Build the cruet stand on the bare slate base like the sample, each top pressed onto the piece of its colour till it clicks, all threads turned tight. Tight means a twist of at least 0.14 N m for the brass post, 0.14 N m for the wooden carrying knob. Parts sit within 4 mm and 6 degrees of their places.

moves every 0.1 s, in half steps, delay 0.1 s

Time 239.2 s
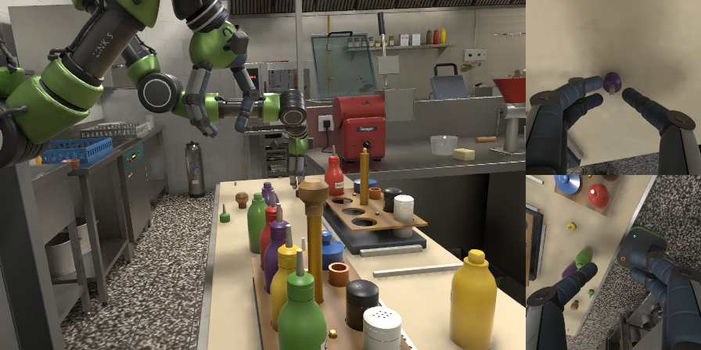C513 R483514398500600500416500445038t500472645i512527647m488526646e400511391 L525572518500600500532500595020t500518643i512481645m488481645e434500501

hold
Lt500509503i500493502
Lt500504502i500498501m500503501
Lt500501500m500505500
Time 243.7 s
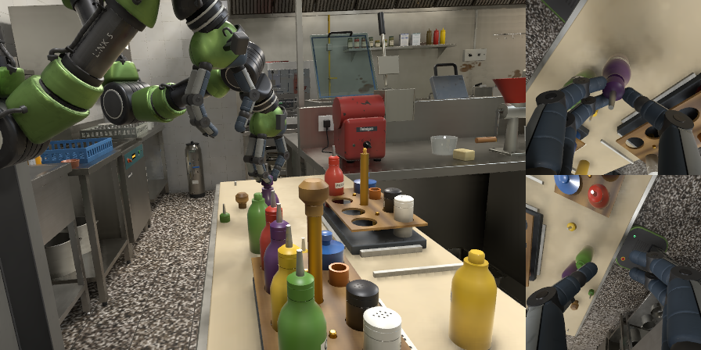C513 R483514398500600500416500445038t500472645i512527647m488526646e400511391 L500548447494600494572508569014t500518643i512484645m488490646e418505483

L498532502498500500500
L496538501t500473487i500524488m500526485
L496538501t500468482i500525489m500527485
L495530503t500465479i500527487m500529483
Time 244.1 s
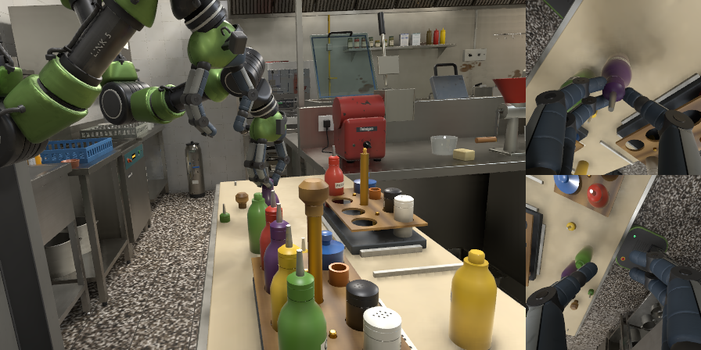C513 R482514398500600500416500445038t500472645i512527647m488526646e400511391 L500551447495600493572508569012t500518643i512484644m488493645e418505484

L495510503m500527484
L495494503
L493478503t500467480
L493466503
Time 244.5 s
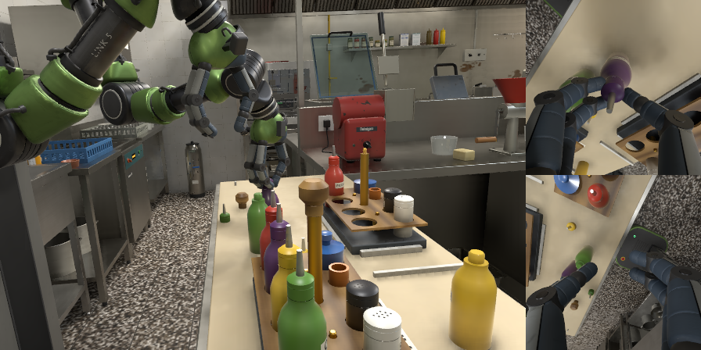C513 R483514398500600500416500445038t500472645i512527647m488526646e400511391 L500550447494600493572509569010t500516642i512482645m488495644e418505484

L496454501t500470483m500522487
L496452501t500478488i500539481m500509495
L496466501t500482492i500535483m500506498
Lt500486495i500532486m500502500
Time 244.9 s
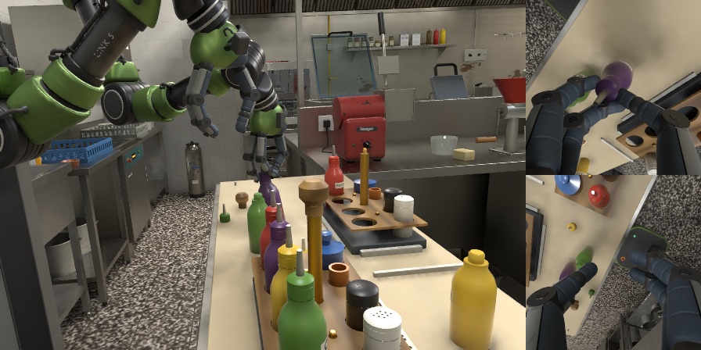C513 R483514398500600500416500445038t500472645i512527647m488526646e400511391 L500544447495600493572509569001t500511640i512477647m488508638e418505483

L500490502t500483493i500533485m500504498
Lt500479489i500535483m500506496
Lt500475485i500537480m500509493
Lt500473484i500539479m500510493
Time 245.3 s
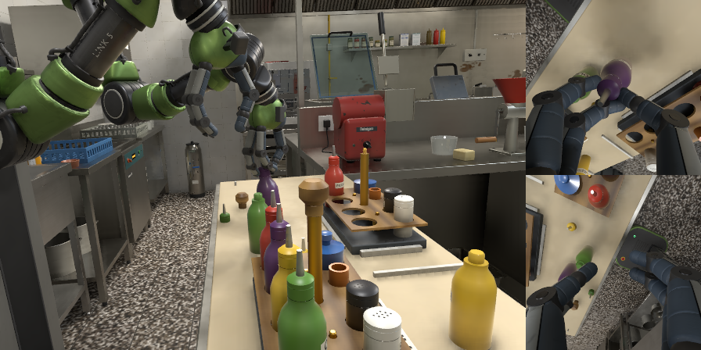C513 R483514398500600500416500445038t500472645i512527647m488526646e400511391 L500543448494600493572509569001t500512642i512478647m488509638e418505483

Lt500473484i500540479m500511493
hold
L496498501
L496498501
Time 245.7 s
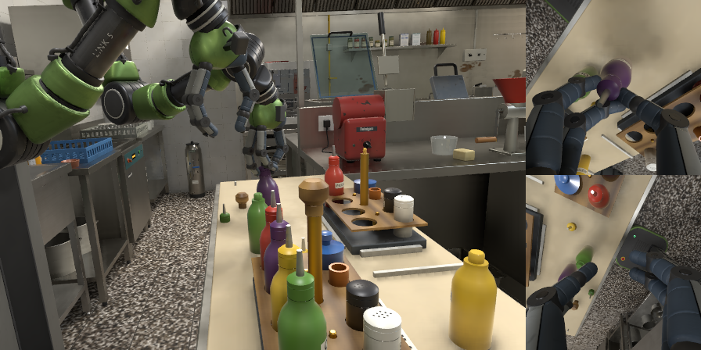C513 R483514398500600500416500445038t500472645i512527647m488526646e400511391 L500543448494600493572509569001t500512641i512478647m488509638e418505483

hold
Lt500473485i500541478m500511492
hold
hold
L498478502
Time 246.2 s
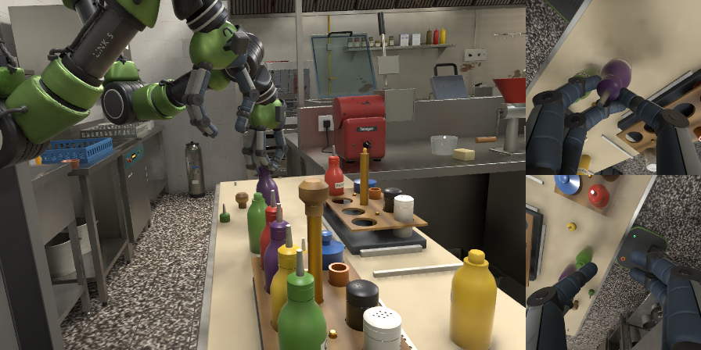C513 R483514398500600500416500445038t500472645i512527647m488526646e400511391 L500543448494600493572509569001t500512642i512478647m488510638e418505483

L502458502502500498500
L519434505505500495500
L543422509509500493500
L574422517510500491500
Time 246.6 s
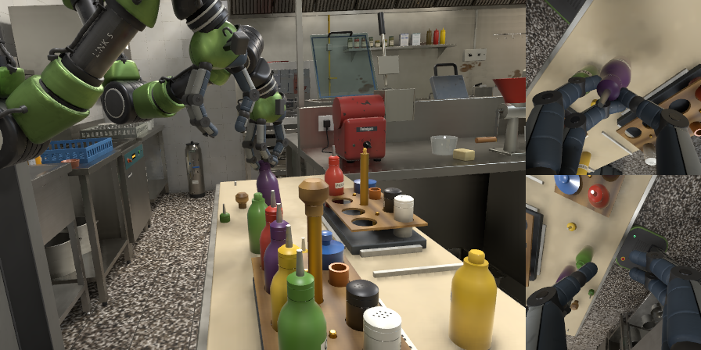C513 R483514398500600500416500445038t500472645i512527647m488526646e400511391 L501537448496600495572507569001t500512642i512478647m488509638e421504482

L602432523509500493500
L621444528i500541477
L631454530502502500500
L634468537492502511500
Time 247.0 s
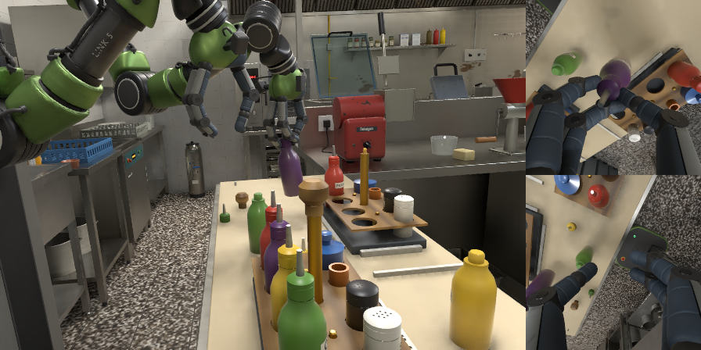C513 R483514398500600500416500445038t500472645i512527647m488526646e400511391 L517527451498600499572502569001t500512642i512478647m488510638e435496478

L633484541486500520500
L622510545486500524500
L606534546488500522500t500474485i500542476
L571552536491500515500
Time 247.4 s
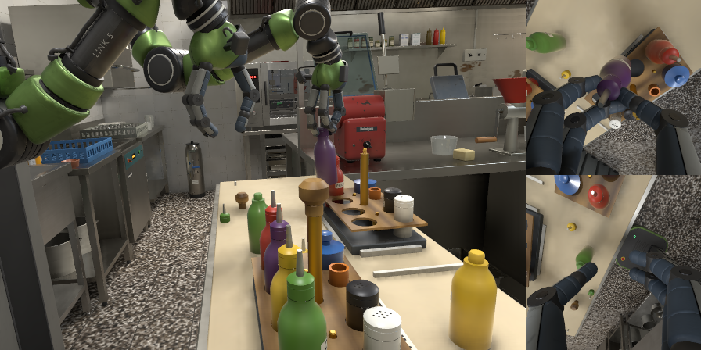C513 R483514398500600500416500445038t500472645i512527647m488526646e400511391 L538526457488599494572513569001t500512642i512478647m488510638e454482478

L537556522
L510542512
L499522504
hold
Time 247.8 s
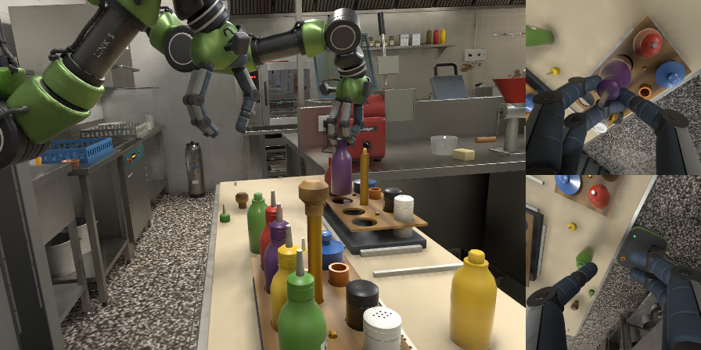C513 R483514398500600500416500445038t500472645i512527647m488526646e400511391 L545533461483598491571519568001t500512642i512479647m488510638e459477479

Lt500474486
hold
hold
hold
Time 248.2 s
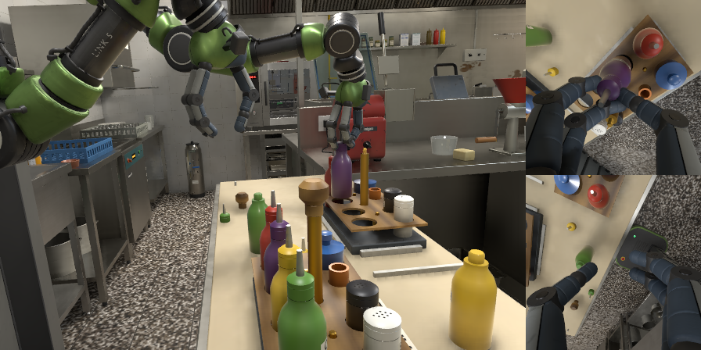C513 R483514398500600500416500445038t500472645i512527647m488526646e400511391 L545534461483598491571519568001t500512642i512479647m488510638e459477479

hold
hold
L497506504
L499516506
L499524506t500474487i500542475
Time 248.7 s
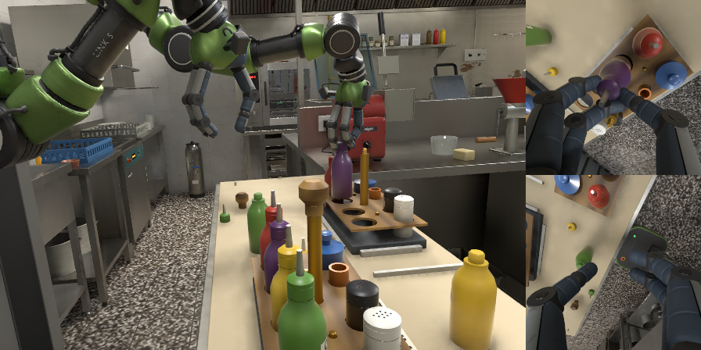C513 R483514398500600500416500445038t500472645i512527647m488526646e400511391 L545535461483598491571518568001t500512642i512479647m488510638e459477480

L497528504
L496534499502500498500
L494540497504500499500
L494538497
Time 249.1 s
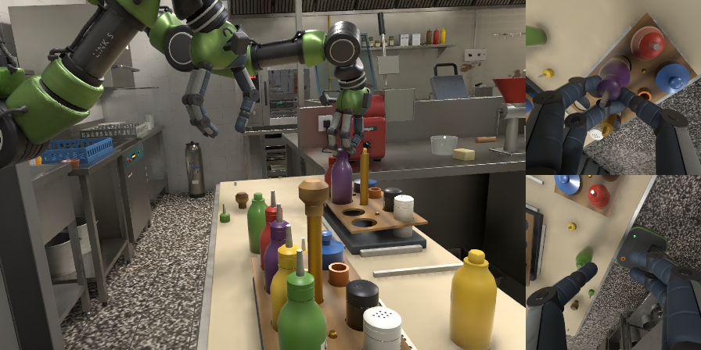C513 R483514398500600500416500445038t500472645i512527647m488526646e400511391 L545540461483598491571518568001t500512643i512479647m488510638e459477479

L496532499
hold
hold
Li500543474m500511492
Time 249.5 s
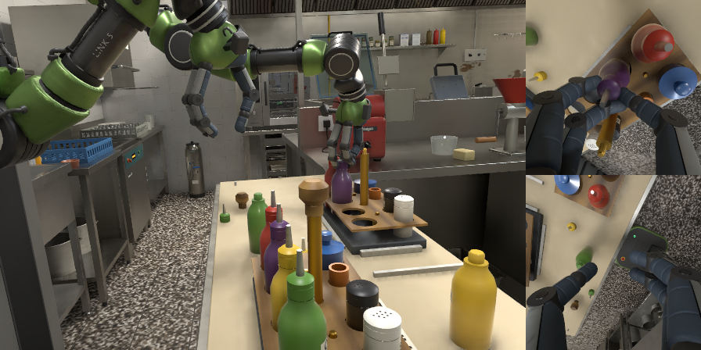C513 R483514398500600500416500445038t500472645i512527647m488526646e400511391 L545545461484598493571517569001t500512643i512479647m488510638e460476479

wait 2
L496500501t500486494i500524490m500506496
Lt500499500i500500501m500499500
Lt500501500i500499500m500498500
Lt500503500i500498500m500497500
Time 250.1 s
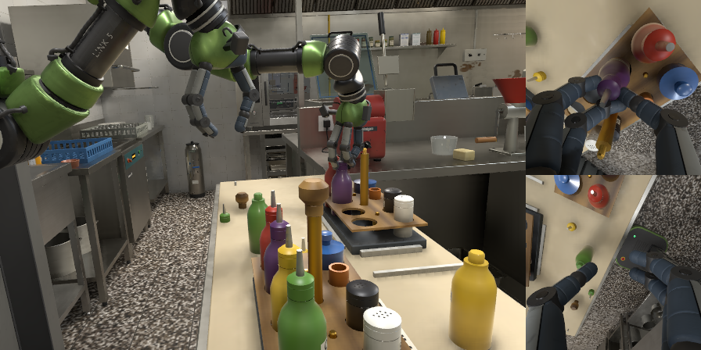C513 R483514398500600500416500445038t500472645i512527647m488526646e400511391 L545545461484598493571517568003t500513643i512476648m488509639e460476479

Lt500504500i500498499m500497500
L498500502t500509501i500495499m500485503
Lt500509502i500495499m500475506
Li500496499m500471508
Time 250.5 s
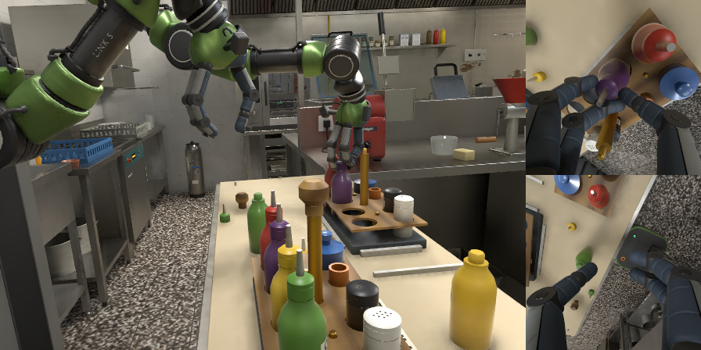C513 R483514398500600500416500445038t500472645i512527647m488526646e400511391 L545545461484598493571517568013t500518643i512472647m488504639e460476479

Lt500504502i500499499m500472506
Lt500503501i500503500m500477504
Lt500502501i500506500m500489502
Lm500500501
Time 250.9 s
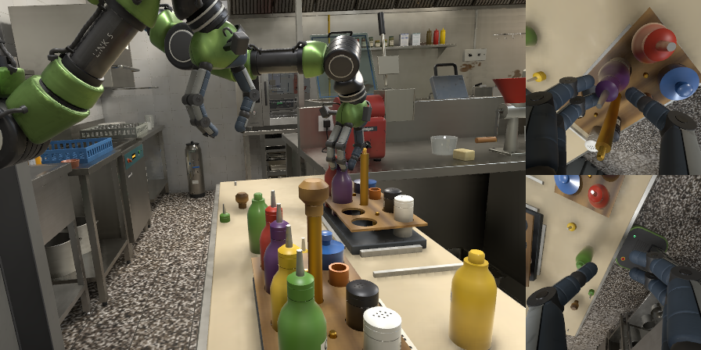C513 R483514398500600500416500445038t500472645i512527647m488526646e400511391 L545546461484598493571517568036t500524645i512472646m488470647e460476479

Li500504500m500506499
Lm500506499
Li500502500
Lm500501500
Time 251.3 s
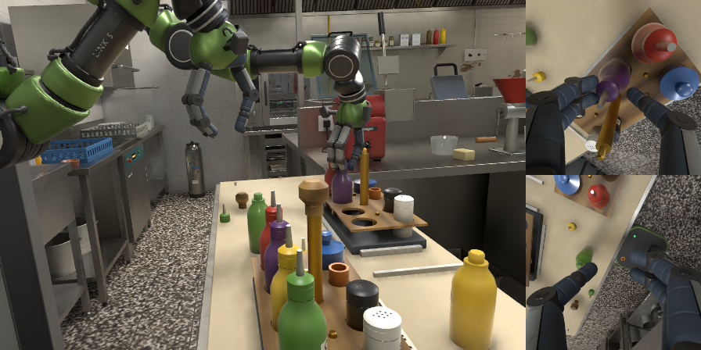C513 R483514398500600500416500445038t500472645i512527647m488526646e400511391 L545546461484598493571517568032t500525645i512475647m488476646e460476479

hold
L498488502t500506500i500495500m500495500
L498472502i500494500
L498452502t500508500i500491500m500492500
L496430501i500494500
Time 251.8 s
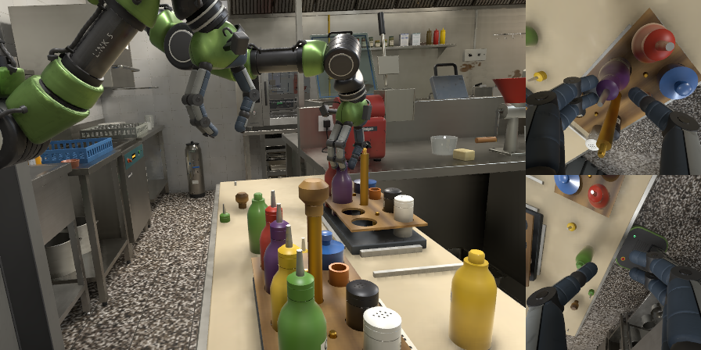C513 R483514398500600500416500445038t500472645i512527647m488526646e400511391 L545543461484598493571517568040t500529645i512471647m488472646e459476479

L491418503502498500500i500497500
L485414508502500498500
L465428516503500494500
L436452532504500490500
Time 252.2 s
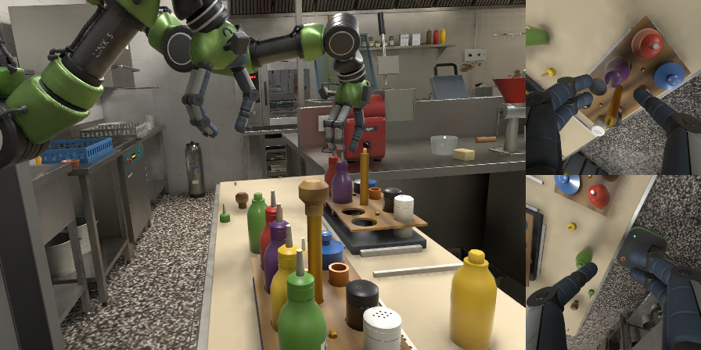C513 R483514398500600500416500445038t500472645i512527647m488526646e400511391 L544530461485599493571515569048t500533645i512467647m488468646e457479479

L407482547506500487500
L386510562507500485500
L377530570506500487500
L374544574506500489500
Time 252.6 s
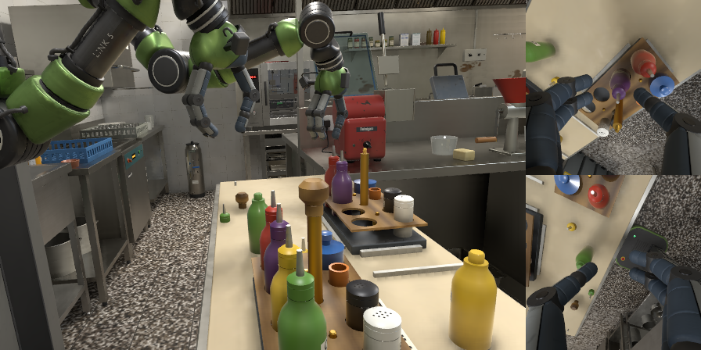C513 R483514398500600500416500445038t500472645i512527647m488526646e400511391 L531529468492600496572509569048t500533645i512467647m488468646e440495485

L376552576506500491500
L378558575
L380560575503500494500
L380562575
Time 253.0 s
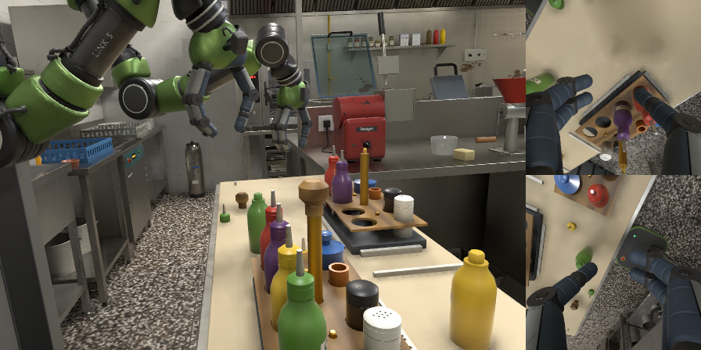C513 R483514398500600500416500445038t500472645i512527647m488526646e400511391 L510538481498600499572503569048t500533645i512467647m488468646e419506493

L382564573503500496500
L383568571
L391578567
L403588561500500498500
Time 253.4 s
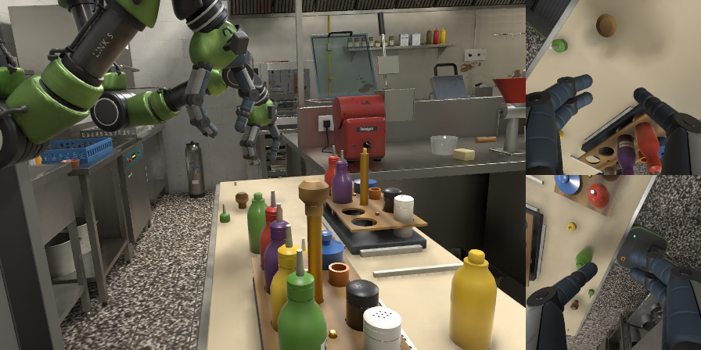C513 R483514398500600500416500445038t500472645i512527647m488526646e400511391 L494547491499600500572501569048t500533645i512467647m488468646e397511499

L425590546
L453584529
L475566514
hold
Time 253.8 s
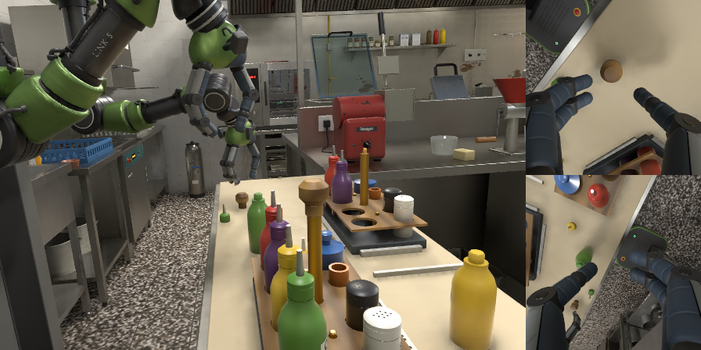C513 R483514399500600500416500445038t500472645i512527647m488526646e400511391 L483562498500600499572500569048t500533645i512467647m488468646e385511502

L496518501
hold
hold
hold
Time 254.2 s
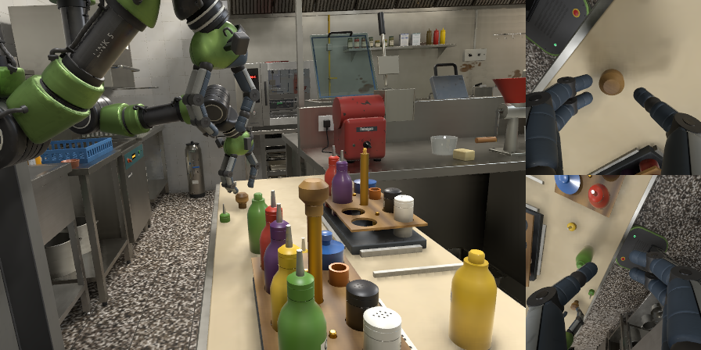C513 R483514398500600500416500445038t500472645i512527647m488526646e400511391 L482565498500600500572500569048t500533645i512467647m488468646e385511502

L498510500t500496500i500504500m500504500
L498522498502500500500t500497500i500502500m500502500
L498536498t500492498i500506499m500506499
L498540498t500498500i500501500m500501500
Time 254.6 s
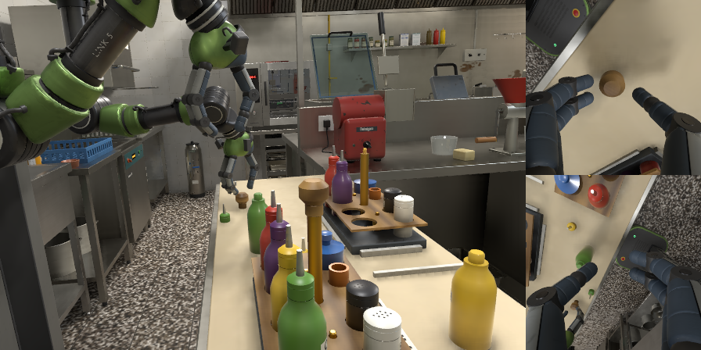C513 R483514398500600500416500445038t500472645i512527647m488526646e400511391 L482567498500600500572500569044t500531645i512469647m488470646e385511502

L498530500t500493498i500506499m500506499
Lt500502501i500500501m500500501
hold
Lt500499501i500503500m500502500
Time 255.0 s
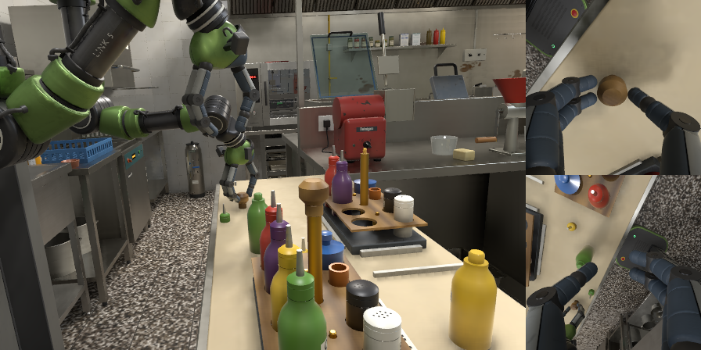C513 R483514398500600500416500445038t500472645i512527647m488526646e400511391 L482571498500600500572500569038t500528645i512472647m488472646e385511502

Lt500496501i500505500m500505500
Li500506500
Lt500495500i500505500m500504500
Lt500499500i500501500m500501500
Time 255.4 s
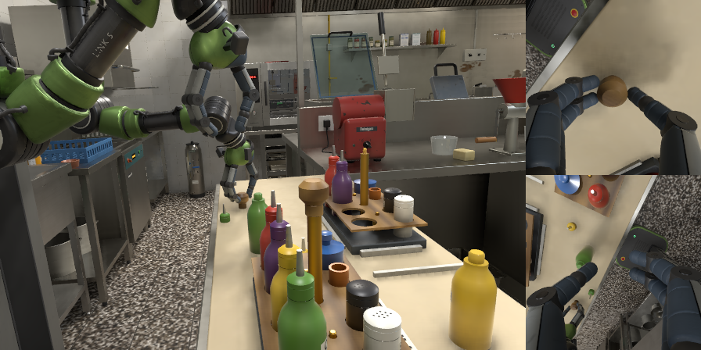C513 R483514398500600500416500445038t500472645i512527647m488526646e400511391 L482572498500600500572500569031t500524646i512477647m488476647e385511502

Lt500493498i500504499m500504499
Lt500487495i500509497m500509497
Lt500483494i500512496m500512497
L498496500t500485494m500512496
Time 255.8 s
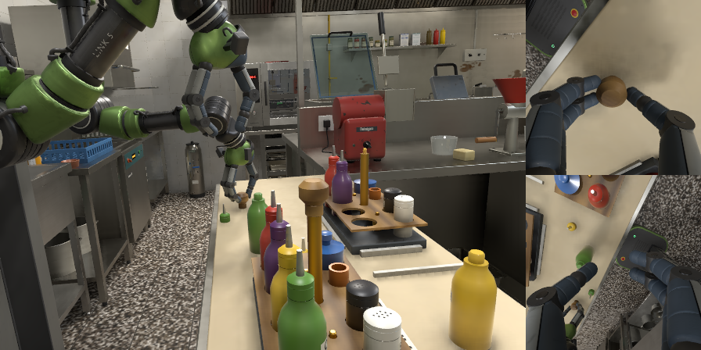C513 R483514398500600500416500445038t500472645i512527647m488526646e400511391 L482572498500600500572500569027t500522645i512477647m488477646e385511502

L498484500t500485495i500514496m500513496
L500466498
L509442493t500486495
L523422484
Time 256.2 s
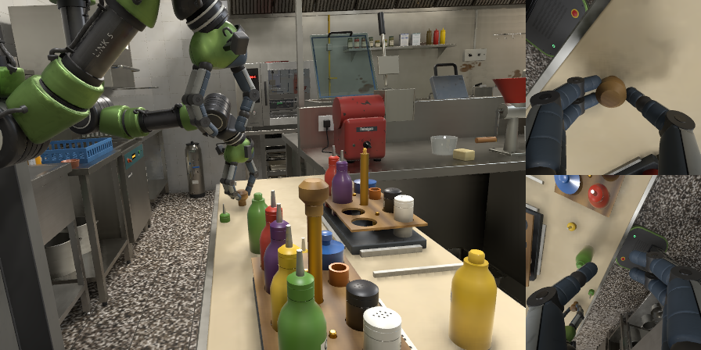C513 R483514398500600500416500445038t500472645i512527647m488526646e400511391 L483567498500600500572500569027t500521645i512478647m488477646e385511502

L543410471
L564406456500498500500
L580410447
L589414440
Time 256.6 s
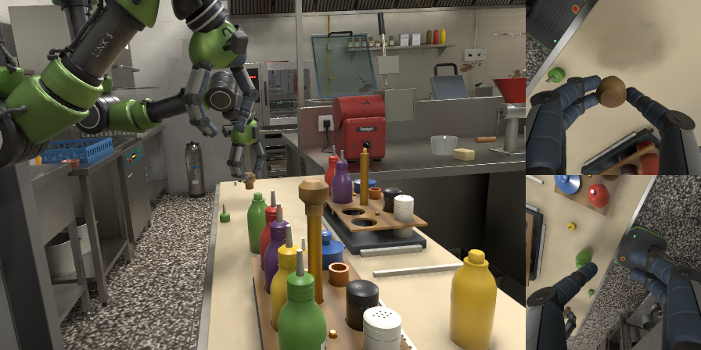C513 R483514398500600500416500445038t500472645i512527647m488526646e400511391 L493552491500600501572500570027t500521645i512478647m488477646e396511499

L594418437498498500500
L596422435
L596424433
L596426433500498500500
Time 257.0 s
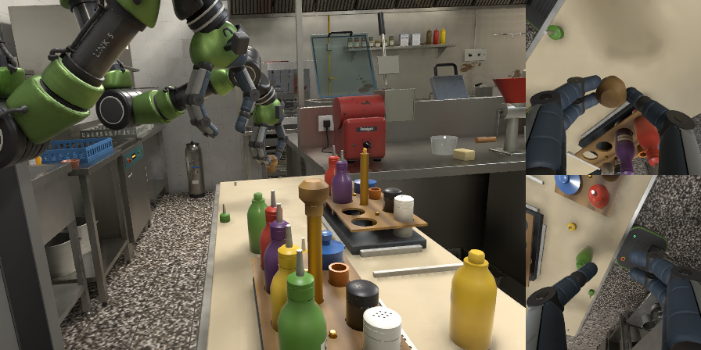C513 R483514398500600500416500445038t500472645i512527647m488526646e400511391 L509540481500600500571500570027t500521645i512478647m488477646e414508494

L596426433
L598428433
L600428434498498500500
L600430434
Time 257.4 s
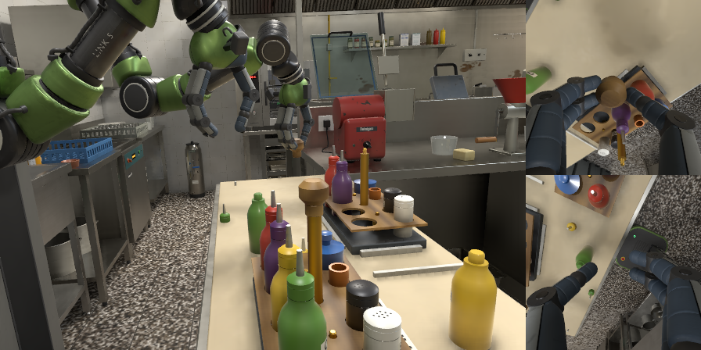C513 R483514398500600500416500445038t500472645i512527647m488526646e400511391 L523530472499600500570500571027t500521645i512478647m488477646e432500486

L600432434498498500500
L603438432498498500500
L605444432496498501500
L604454434495498503500
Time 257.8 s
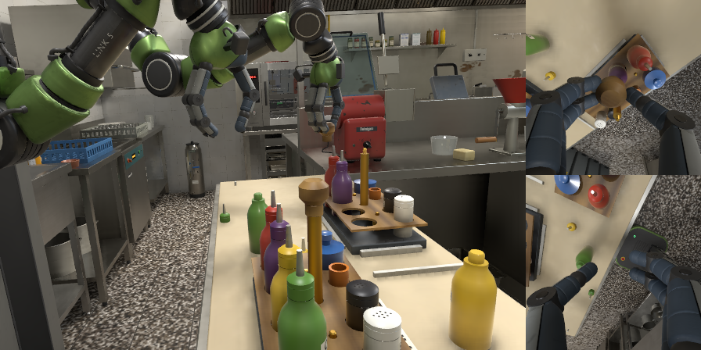C513 R483514398500600500416500445038t500472645i512527647m488526646e400511391 L540521461499600499570502572027t500521645i512478647m488477646e449486478

L591476442495498503500
L573500453495498503500
L546524469
L523538484
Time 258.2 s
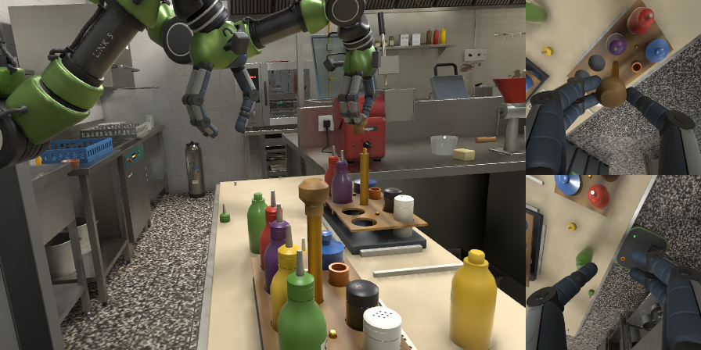C513 R483514398500600500416500445038t500472645i512527647m488526646e400511391 L553519452496600497569505572027t500521645i512478647m488477646e462470473

L507534495
hold
hold
hold
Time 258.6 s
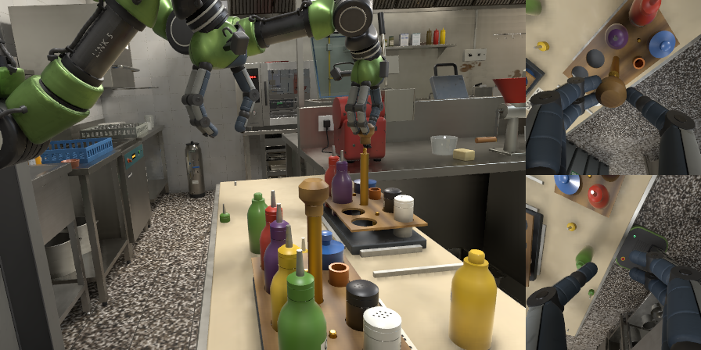C513 R483514398500600500416500445038t500472645i512527647m488526646e400511391 L554524452496600497569505573027t500521645i512478647m488477646e463468472

hold
hold
L495508503
L495518503
L495524503
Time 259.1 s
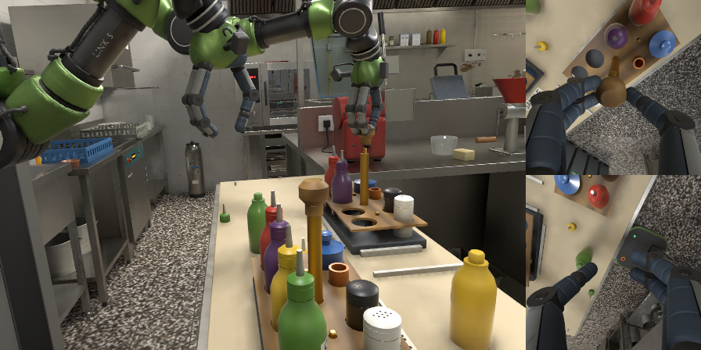C513 R483514398500600500416500445038t500472645i512527647m488526646e400511391 L554525452496600496569505572027t500521645i512478647m488477646e463468472

L497524504
L497518504t500487496i500514495m500514495
L495516503
hold
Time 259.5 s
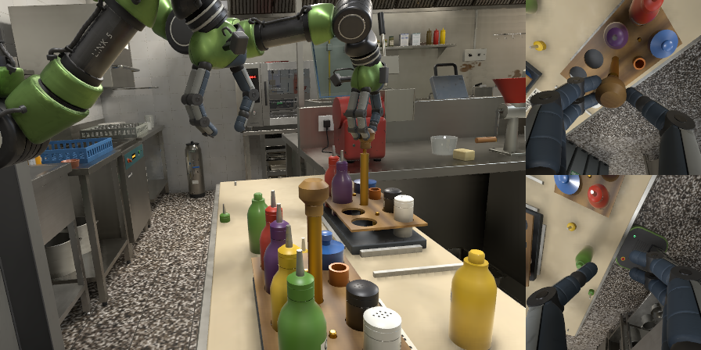C513 R483514398500600500416500445038t500472645i512527647m488526646e400511391 L554527451497600496569505572026t500522644i512479646m488478646e463468472

hold
L493508505499500496500
L491500505497500491500t500486496i500512497m500513497
L489494504496500487500
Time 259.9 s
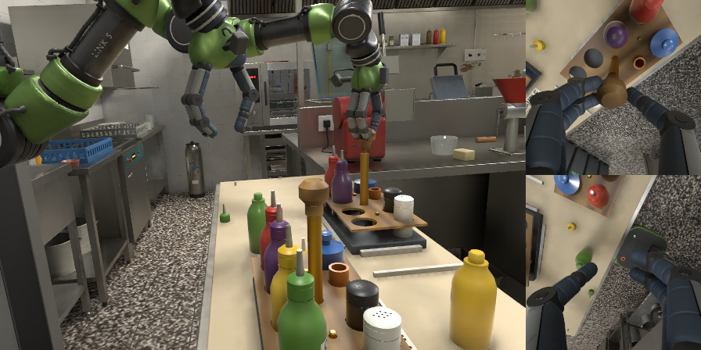C513 R483514398500600500416500445038t500472645i512527647m488526646e400511391 L555527451498600496569504572026t500522645i512479645m488478645e462470473

L491490505496500487500
L493490503498500489500
hold
hold
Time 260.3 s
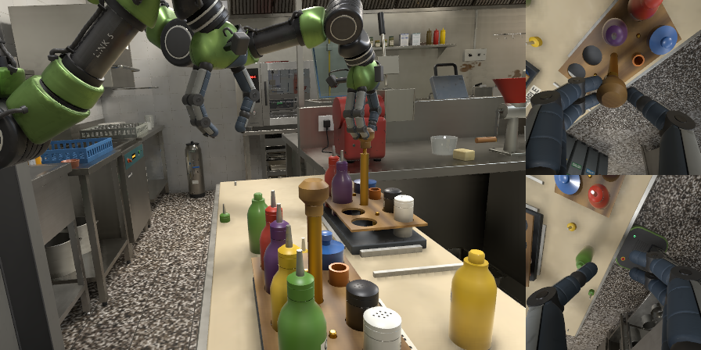C513 R483514398500600500416500445038t500472645i512527647m488526646e400511391 L554526452504600494569501572027t500522645i512479646m488478646e458475474

L496496501
hold
hold
L495504503
L495510503
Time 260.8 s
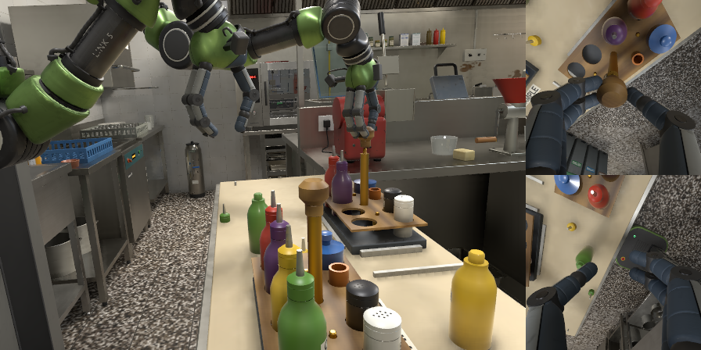C513 R483514398500600500416500445038t500472645i512527647m488526646e400511391 L554525452505600494569501572027t500522645i512479646m488478646e458476474

L495516503
L496518501
hold
hold
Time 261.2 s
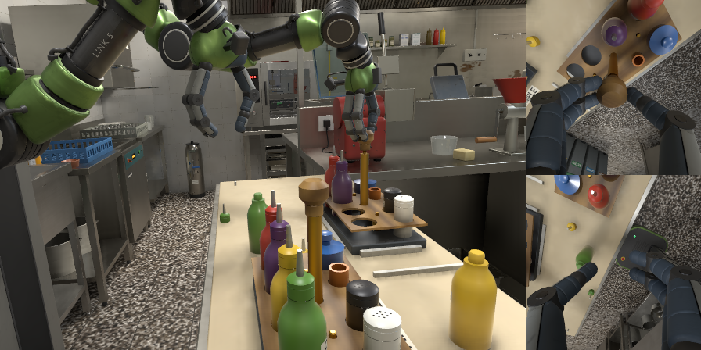C513 R483514398500600500416500445038t500472645i512527647m488526646e400511391 L554528452505600494569501572027t500522645i512479646m488478646e458476474

hold
hold
L498504502500524500500
L498502502500550500500
